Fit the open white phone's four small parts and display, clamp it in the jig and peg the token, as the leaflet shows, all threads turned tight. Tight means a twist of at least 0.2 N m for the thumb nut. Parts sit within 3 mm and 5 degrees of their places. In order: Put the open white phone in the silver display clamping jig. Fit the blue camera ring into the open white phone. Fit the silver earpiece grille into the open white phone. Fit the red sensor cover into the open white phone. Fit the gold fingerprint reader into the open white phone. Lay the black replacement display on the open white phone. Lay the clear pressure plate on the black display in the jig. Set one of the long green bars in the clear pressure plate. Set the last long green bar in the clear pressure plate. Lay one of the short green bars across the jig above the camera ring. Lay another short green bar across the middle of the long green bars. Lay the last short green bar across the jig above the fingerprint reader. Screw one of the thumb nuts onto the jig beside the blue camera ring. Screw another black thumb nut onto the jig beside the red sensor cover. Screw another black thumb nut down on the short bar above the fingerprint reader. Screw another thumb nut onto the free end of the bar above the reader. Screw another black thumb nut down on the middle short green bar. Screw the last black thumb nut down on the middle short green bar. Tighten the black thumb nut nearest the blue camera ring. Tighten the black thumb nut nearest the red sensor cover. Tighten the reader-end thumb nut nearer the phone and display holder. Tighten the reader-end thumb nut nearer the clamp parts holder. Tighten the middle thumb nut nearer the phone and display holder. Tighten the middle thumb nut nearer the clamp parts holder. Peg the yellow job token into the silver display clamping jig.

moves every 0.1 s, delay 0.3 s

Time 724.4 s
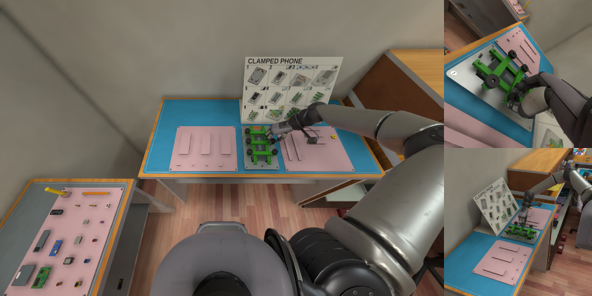C559 R557636340500600500401500515016t512526604i520553604m504556605r491536547e593553278 E500559

R499499502500542500500
R500498502500542500500
R500498502
Rm500484492
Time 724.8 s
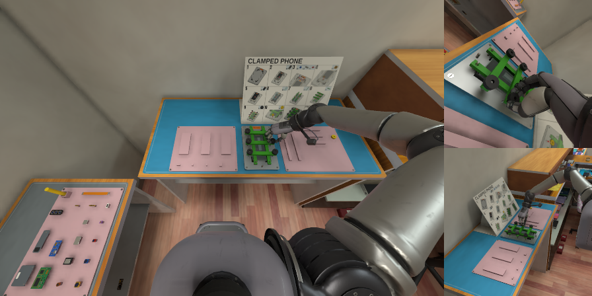C559 R557636340500600500408500540016t511526604i520553604m504556605r491536547e594551276 E500559

R501499503501504500500
hold
hold
hold
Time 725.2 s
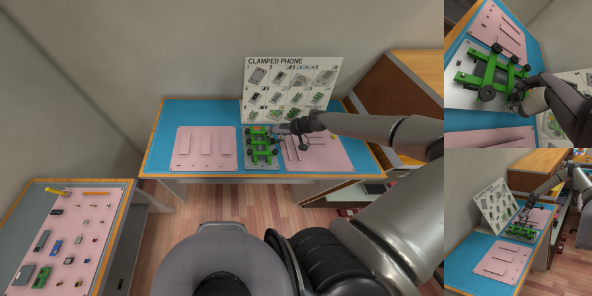C559 R557636340500600500415500553016t510526603i519552604m504556605r491536547e595548273 E500559

R500499503500517499500
R500498503500530499500
R501498503500530499500
R501498503501519499500
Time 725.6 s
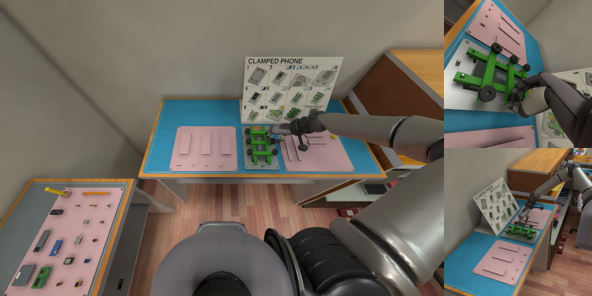C559 R557636340500600500417500556016t510526603i519552604m504556605r491536547e595548273 E500559

Rt510527488i498490497m501483492
hold
hold
hold
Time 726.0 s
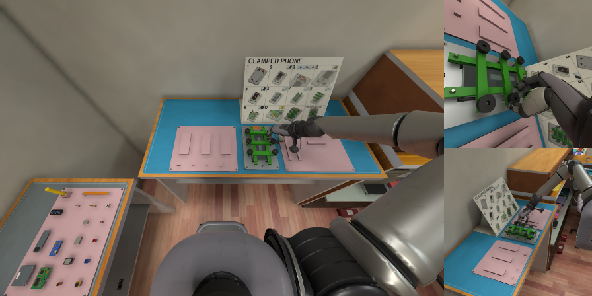C559 R557636340500600500434500575016t509526603i520553605m505556604r491536547e592542273 E500559

R501499501500509500500
R501499501500517500500t511528488i497488496
R501499501500516499500
R501499501501511499500
hold
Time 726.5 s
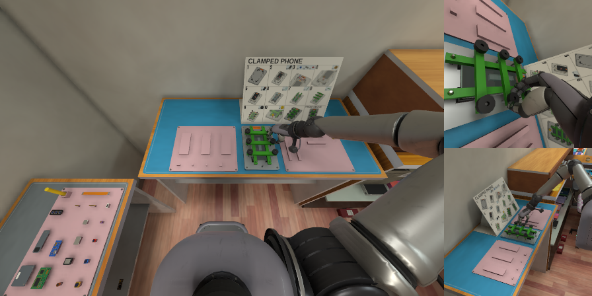C559 R557636340499600500440500580017t509526603i520553605m506556604r491536547e591540273 E500559

hold
Rt513528487i497488495
hold
R501499501500505499500
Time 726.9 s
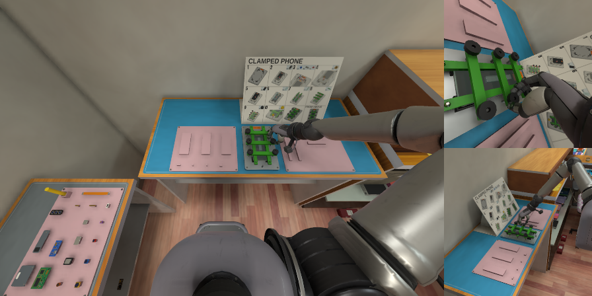C559 R557636340500600500447500585017t509526604i520553605m507556604r491536547e589538274 E500559

R501499501500513499500
R501499501500517499500t514528487m498482492
hold
hold
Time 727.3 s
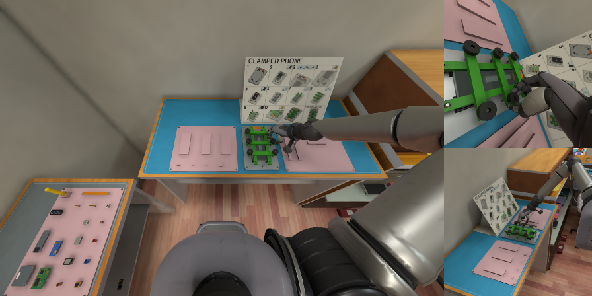C559 R557636340500600500451500587017t509526604i521553605m507556604r491536547e588537275 E500559

Rt515528487
hold
hold
R502499501500510499500
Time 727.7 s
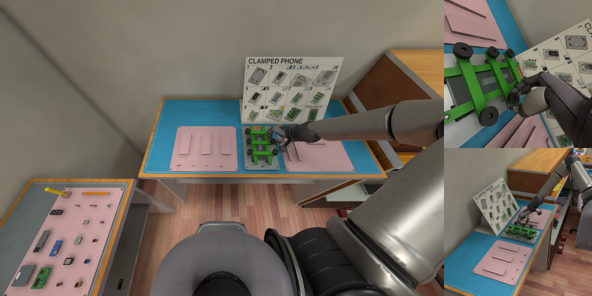C560 R557636340500600500460500592017t511525604i521553605m506557605r491536547e585534276 E500559

R502499501500517499500
R502499501500517499500
hold
R502499501t514529486
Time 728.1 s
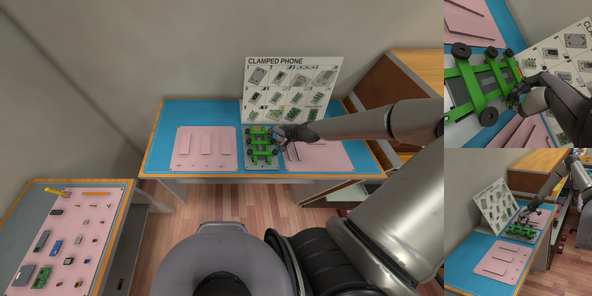C560 R557636340500600500470500595017t511525604i521553605m506556605r491536547e582533277 E500559

Rt506525488i497487495m498479490
Rt492512495i498489496m499485494
Rt491506498m500489496
Rt493501501i499491497m501493498
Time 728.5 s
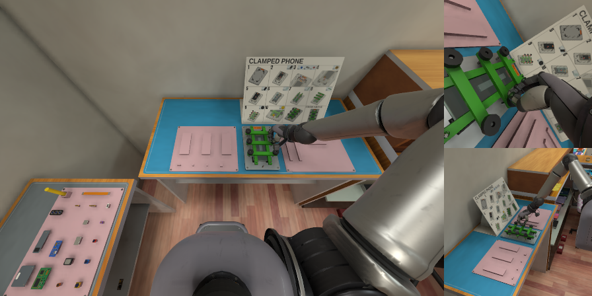C560 R558636340500600500476500597000t526546595i519549604m505550603r491536547e580531278 E500559

R501500495t491489505i500498499m500501500r500499503
R500500496499490500500t491476508i501506500m500509501r500499504
R500501496499473500500t490471508i502509500m501511501r500497506
R501502497499457500500t489468508i501508501m501510502r500499506
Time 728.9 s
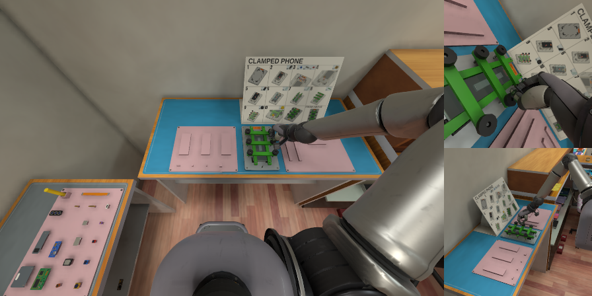C560 R558636341500600501477500597000t523547596i518551605m505549604r491536548e579531278 E500559

R502504497500448499500t491468506m500505501
R504506498500444499500t491469504
R505507497500443499500t492470503
R507508497500443499500t492472501
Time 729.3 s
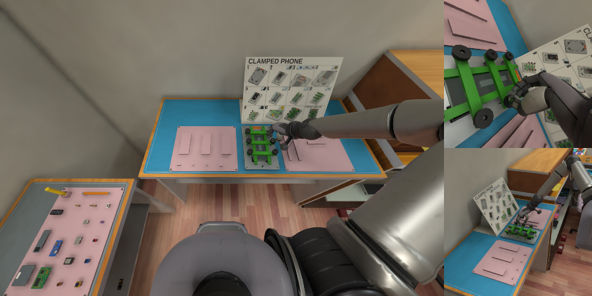C559 R557634341499600500443499582017t516531601i520560605m506561605r491534555e590538275 E500559

R507508497500442499500t493475500
R502501500501452500500t502507501i500495500m500491500
R498498499500469500500t504511501m500489500
Rt505511501i500499500m500495500
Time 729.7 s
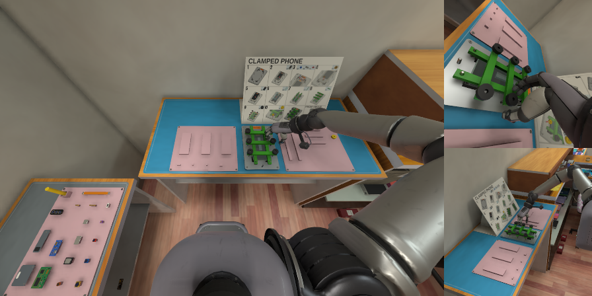C560 R558636340500600500406500533047t508501604i520561605m505561605r491534555e595553275 E500559

Rt503507499m500502499
Rt501511500
Rt500513500
R499499499500508500500t500512500
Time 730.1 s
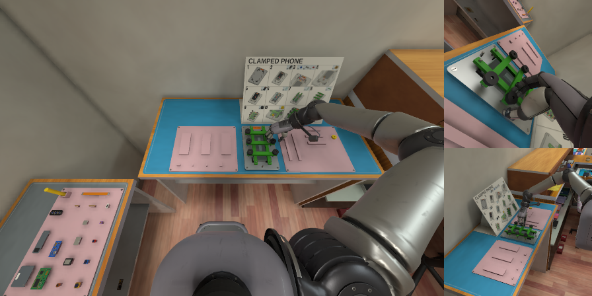C560 R558636340500600500400500507032t512513605i520558606m505556606r491534555e594556279 E500559

R499499500500522500500t500502499i500496499m500497499
R499499500501535500500t501511496i499489498m500489498r500500498
R499498499501543500500t503522491i498484496m500485495
R499498499501538500500t504527488i498482495m500485494r500500497
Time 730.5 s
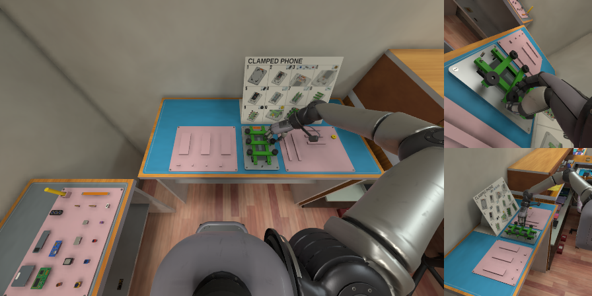C560 R558636340500600500402500519021t512524605i520558605m505557605r491534555e594555277 E500559

R500498499500525500500t505524490i498486495m499488495
Rt507526489i498485495m499486494r500500498
Rt509527488m499485493r500500498
Ri497485494r500500498
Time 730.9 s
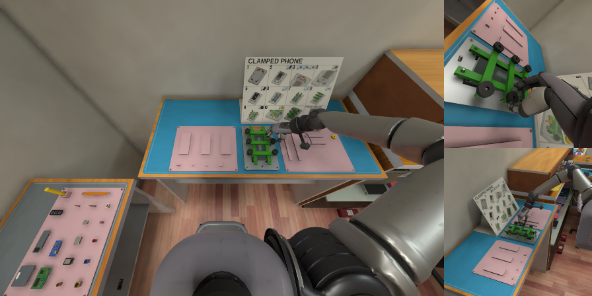C560 R558636340500600500416500554016t508526603i521554605m505554605r491534552e596550272 E500559

Rt510526488r500500498
R499498499500502500500
R499498499500512500500t511526488i496484495m498484493r500501498
R499498499500522500500
R499498499500521500500
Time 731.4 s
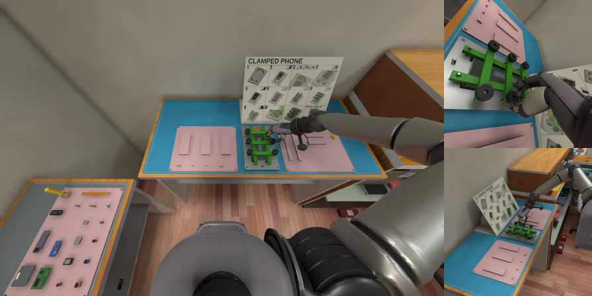C560 R558636340500600500417500556015t509526603i521554605m507554605r491534550e596549272 E500559

R499498499501514500500t512526488i497485494r500501499
Rt514525489m498485493r500501499
Rt516524490i497487495r500501499
R500498500500501499500
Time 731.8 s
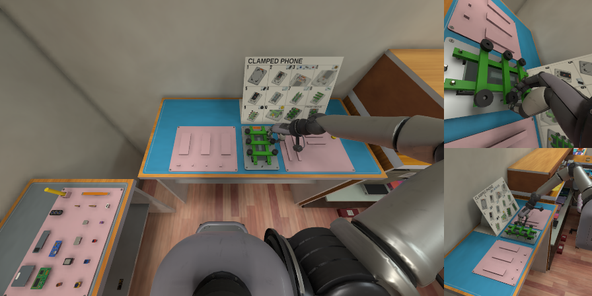C560 R558636340500600500429500570015t506526603i520553606m506554605r491535548e594545272 E500559

Rt516523490m500488494
Ri497485494m501492496
Rm501493497
R498499497t507512497i498492498m500496499
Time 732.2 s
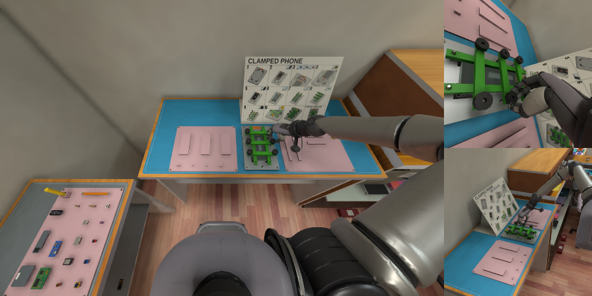C560 R558636340500600501431500572014t509526604i520555605m504550604r491536547e593544272 E500559

R497499496t499500500i500499500m499500500
R496499495499489500500t499498500i500501500m499502500
R496499495499467500500t500497500i500502500m499504500e510524501
R498499496499447500500t501497500i500503500m500504500e508535509
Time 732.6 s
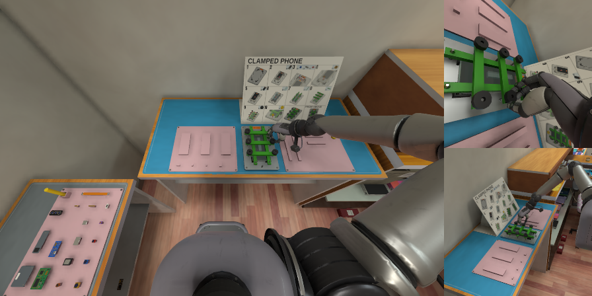C560 R558636341500600501431500573015t510526604i520556606m504549604r491536547e593544272 E500559

R499499497500434500500t502494500i500505500m501507500r500499502e497534522
R500499498500442501500t504500501i500493500m502502501r500498508
R499499499500462501500t504500501i500493500m502502501
R498499499500482501500t502500501i500493500m501501501
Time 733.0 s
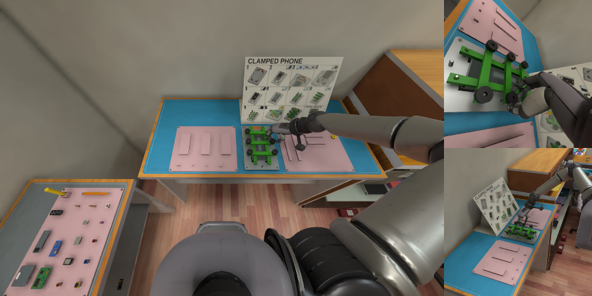C560 R557636340501600500410501543023t509522604i520559606m503555604r491536547e595552275 E500559

Rt501506499i499496498m500498499
Rt502518495i498491497m500492497r500500499
Rt503528490i498486495m500487495r500500498
R499499500500508500500t502521493i498488496m500491497
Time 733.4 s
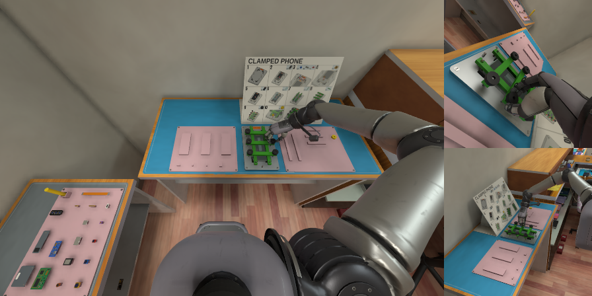C560 R558636340500600500400500502023t512520605i521554606m505558605r491534555e593556279 E500559

R499499500500521500500t502519493i498488496m499490497r500500498
R499499499500535500500r500500498
R499499500500543500500t502521492i498488496m499490496r500500498
R500498500501539500500t505524491i497487495m499487495r500500498
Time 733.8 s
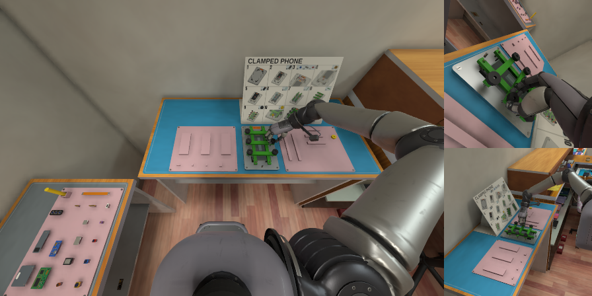C560 R557636340500600500400500505017t513525604i521553605m506555604r491534553e593555278 E500559

R500498501501526500500t508526489i497487495m499485494r500500498
Rt510527488i497486494m500484493r500500498
Rt512527489r500501498
Rr500501498
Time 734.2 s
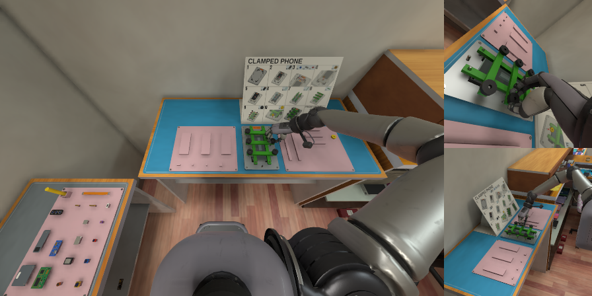C559 R557636340500600500412500547015t506526603i521551605m504556605r491534550e596551273 E500559

hold
R500498501500503500500t513526489r500501499
R500499501500513500500t514525489i495488495m499485493r500501499
R500498501500523500500
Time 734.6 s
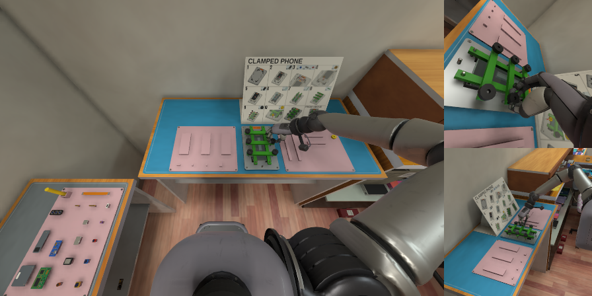C560 R557636340500600500414500551015t507526603i522550605m506556605r491535548e596550272 E500559

R500498501500522500500t515524490
hold
Rt516526489m499483492
R503498504501503499500t506525489i498487495m499480491
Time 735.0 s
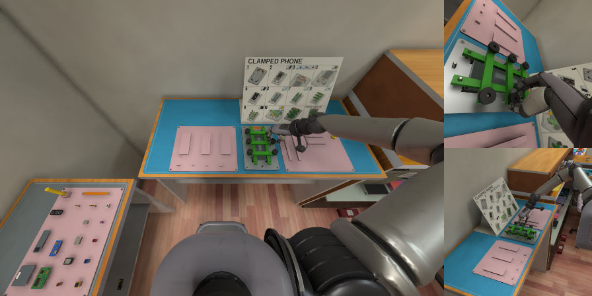C559 R557636339500600500423500564016t506526603i521550605m506557605r491536547e595547272 E500559

Rt495517492m499484494
Rt493510496
Rt493508497i497489496m499487495
Rt493505498i497491497m500489496
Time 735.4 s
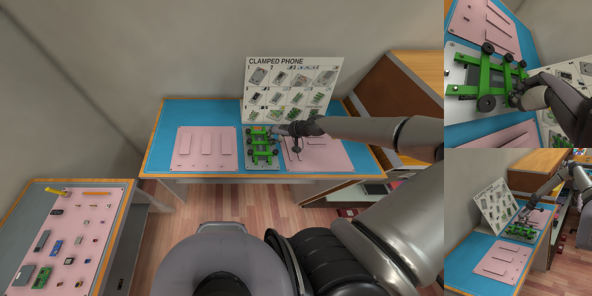C560 R557636339500600500427500568000t523542598i520547604m505553604r491536547e595545272 E500559

R505499502t492493502i499499499m500496498r500499503
Rt491480505i500509500m500504499r500498506
R505500502500501500500t491475506i501512501m500507500r500499505
R505500501500489500500t489472506m500508500r500500505
R505501500500467499500t485470505m500505500r500499504
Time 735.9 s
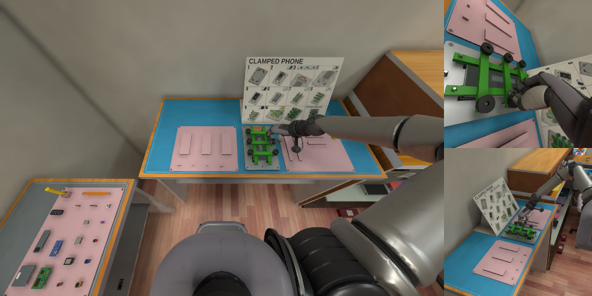C560 R557636340500600500427500568000t523542598i520549605m505554605r491535549e595545272 E500559

R506503500500447499500t483469504i500502500m500501500
R505503501500434500500t485479500
R500500500500442501500t499508501i500493500m500492501
R497498499500462501500t504516501i500496500m500489501
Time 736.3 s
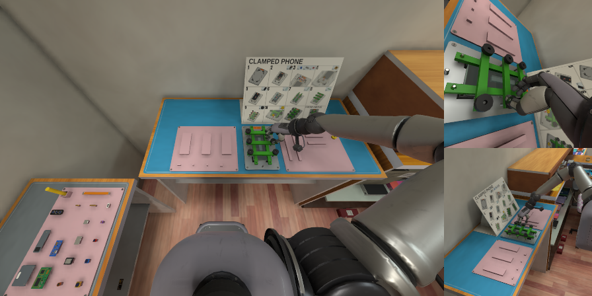C559 R557636340501600500416501554031t515517604i520560606m505561605r491534555e597551273 E500559

Rt506512500i500499499m500498500
R500499498t504509499m500503499
Rt502507500
Rt501505500
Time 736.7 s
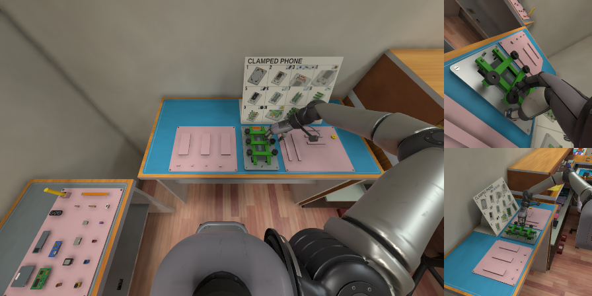C560 R558636340500600500400500497023t511520605i520557605m505555606r491533556e593557280 E500559

R498499500500508500500t500500499m500499500
R498499500500522500500t501509496i499496499m500494498r500501499
R499499499500535500500t502518493i498492498m500490496r500500497
R499499499500542500500t502520493i499491498m500491496
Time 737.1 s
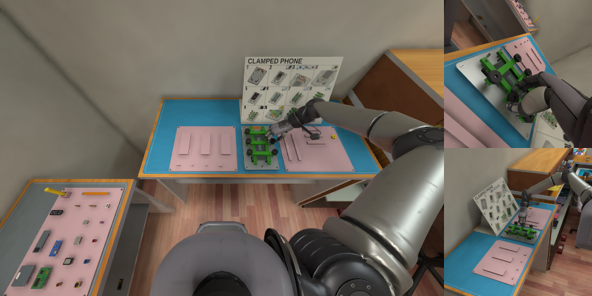C560 R558636340500600500400500496022t513524605i520559605m505559605r491533556e592557280 E500559

R498498499500538500500t503519493m499490496r500500498
R498498500501525500500t505520493i499492498m499489496r500500498
Rt506519494i498493498m499490497r500500498
R498498499t508522492i498491498r500500498
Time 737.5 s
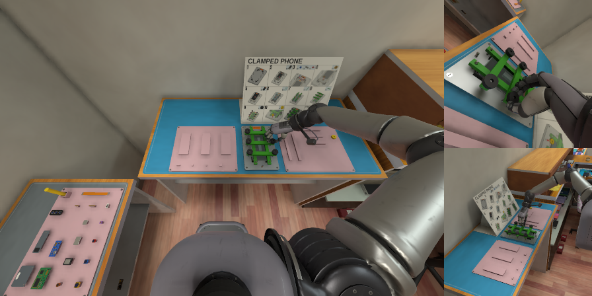C560 R558636340500600500405500532018t510526603i520556604m506556604r491534553e596553274 E500559

R498498499500501500500t508525490i498490497m500490496r500500498
Rt509527488i498488496m500488495r500500498
R498498499500501500500r500501498
R498498499500509500500r500501498
